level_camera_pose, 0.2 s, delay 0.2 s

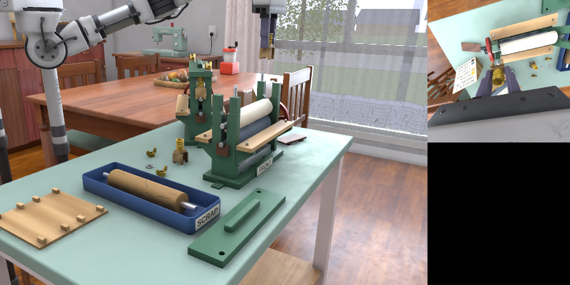R 144 63 991, -1 100 -1, -53 -1 -85, 27. Base. Camera 1229, 0 33 94, 100 -1 0
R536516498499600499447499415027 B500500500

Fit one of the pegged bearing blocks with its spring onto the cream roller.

R538528497500600500447500415000
